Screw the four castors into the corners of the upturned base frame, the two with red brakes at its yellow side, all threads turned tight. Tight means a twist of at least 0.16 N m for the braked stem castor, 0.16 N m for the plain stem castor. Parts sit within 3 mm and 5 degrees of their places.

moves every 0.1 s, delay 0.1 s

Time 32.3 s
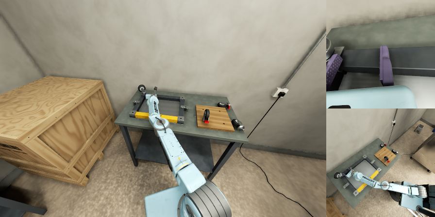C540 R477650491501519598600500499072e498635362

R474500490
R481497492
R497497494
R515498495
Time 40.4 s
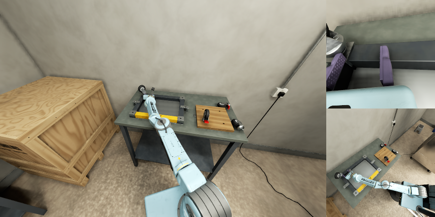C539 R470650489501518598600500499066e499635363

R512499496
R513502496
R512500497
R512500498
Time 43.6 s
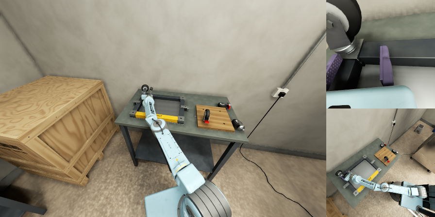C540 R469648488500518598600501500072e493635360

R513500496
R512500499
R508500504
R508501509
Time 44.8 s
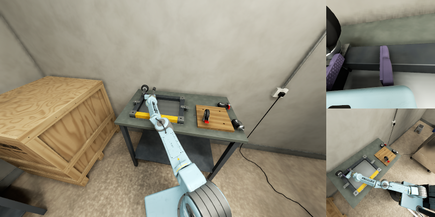C539 R473650490501518598600500499066e501635364

R491496495
R510498496
R516500496
R514500497
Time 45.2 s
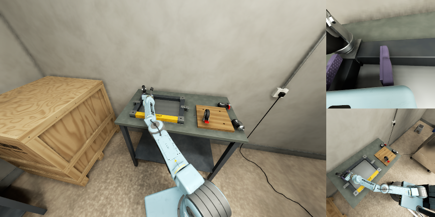C539 R470649487500518598600501500072e490636358

R512500499
R509500503
R507500508
R507501509
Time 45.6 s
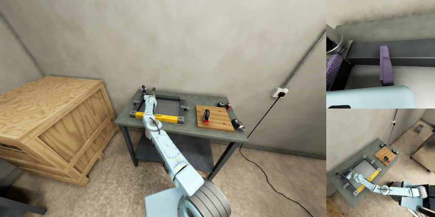C539 R475649487501519598600500499072e486632357

R506499509
R506498509
R502505504e532499514
R489507497e512499506
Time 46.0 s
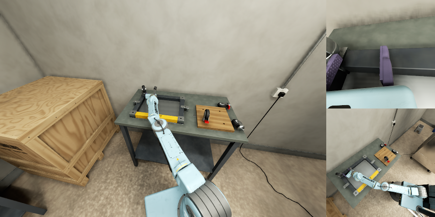C539 R478648491501518598600500499072e498635362

R476504491e497499499
R473500490e489499496
R476497492e479503491
R489496495e467508484
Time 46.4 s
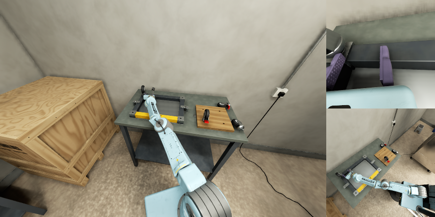C539 R471650489501518598600501499065e500635364

R508498496e465509483
R515500496e473502486
R513499497e481494489
R512499498
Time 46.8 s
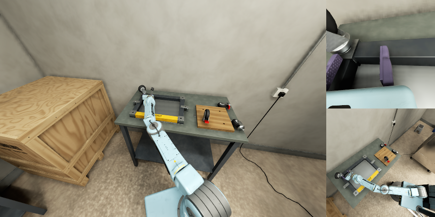C540 R471649487500519598600501499072e488637357

R510500502
R508501507
R508501509
R506499510
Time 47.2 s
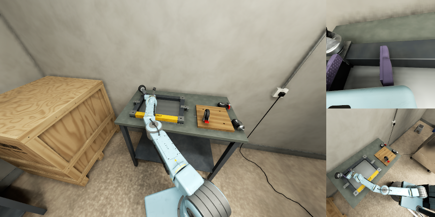C540 R475649488501519598600500499072e488635357

R505499509
R504504505e533495515
R491505498e514496507
R479507492499500500500e500497501
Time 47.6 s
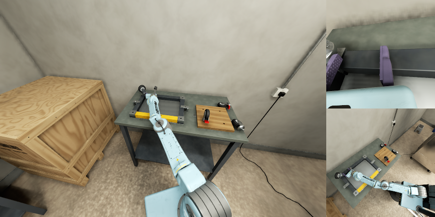C540 R477648491501518598600501499072e500636363

R474503490e493497497
R474498491500499499500e481503493
R487496494e467512485
R506497497e466510482
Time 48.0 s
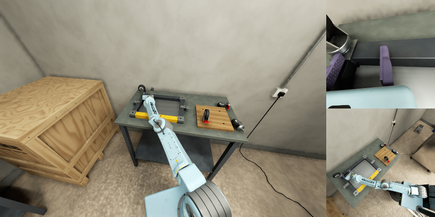C539 R468649488500518598600501500071e498635363

R516499496e471503485
R514501496501501500500e476493488
R511500496e483489491
R507500497e491492497
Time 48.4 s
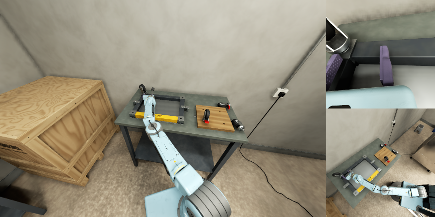C539 R472649487501518598600501499072e486636356

R503501499e497497499
hold
hold
R503498504
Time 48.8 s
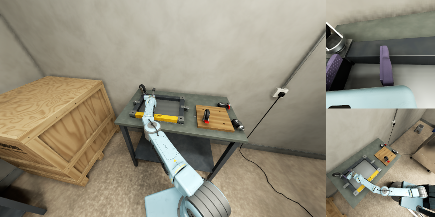C540 R474650486501518598600501499072e484634355

R506500508
R507502509499500500500
R506501508
R504496509500499500500
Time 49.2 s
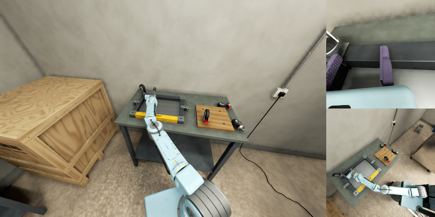C540 R476649489501518598600501499072e490637358

R506500509e542493519
R498506502499500500500e529492512
R485508494e506496503
R474502490e490500496
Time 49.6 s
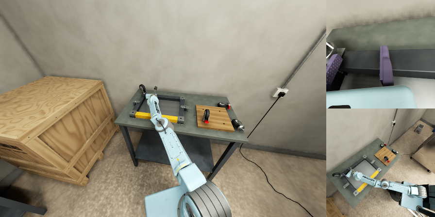C540 R477649491501519598600500499072e502635364

R473498490e484501494
R479494493e475505489
R488496493e464510484
R496496493e465506483
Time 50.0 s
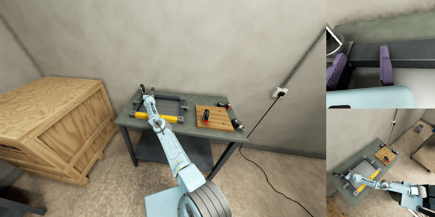C540 R471650488503519598600500497062e497636361

R502498495502498501500e475498487
R514501499e485492492
R512501498e489492495
R508499501e500498501
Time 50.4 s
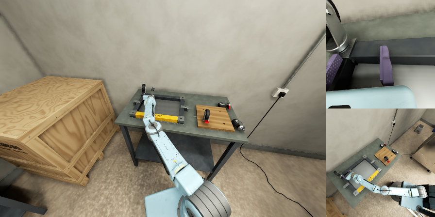C540 R473649487501518598600500499072e486635356

R508501506e512504507
R507501509e520504510
R506500509e525505512
R505496510e534500514
